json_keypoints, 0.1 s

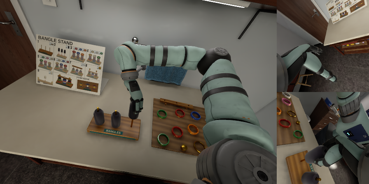R 402 -249 184, -1 0 -100, -98 22 1, 36, tips 13 14 105, 18 63 106, 3 61 105. L 337 400 306, 0 0 -100, -100 0 0, 81, tips 13 10 103, 18 -89 104, 3 -90 105. Base. Head -37 31. Camera 188 -53 521, 55 -51 -66, -58 -80 14
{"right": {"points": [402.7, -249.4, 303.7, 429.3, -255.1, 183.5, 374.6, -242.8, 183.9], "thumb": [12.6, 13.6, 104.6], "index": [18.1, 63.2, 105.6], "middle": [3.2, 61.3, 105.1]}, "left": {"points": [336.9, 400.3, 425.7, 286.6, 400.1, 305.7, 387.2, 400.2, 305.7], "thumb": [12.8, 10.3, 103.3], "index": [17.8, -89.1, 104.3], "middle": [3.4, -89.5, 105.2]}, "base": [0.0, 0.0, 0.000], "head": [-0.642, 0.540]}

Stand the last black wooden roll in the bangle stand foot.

{"right": {"points": [402.3, -249.1, 294.4, 421.7, -253.2, 174.3, 381.6, -244.2, 174.6], "thumb": [14.4, 38.7, 98.6], "index": [17.2, 44.8, 101.4], "middle": [3.6, 53.3, 102.9]}, "left": {"points": [336.9, 400.3, 425.7, 286.6, 400.3, 305.7, 387.2, 400.3, 305.7]}, "base": [0.0, 0.1, 0.000], "head": [-0.640, 0.541]}
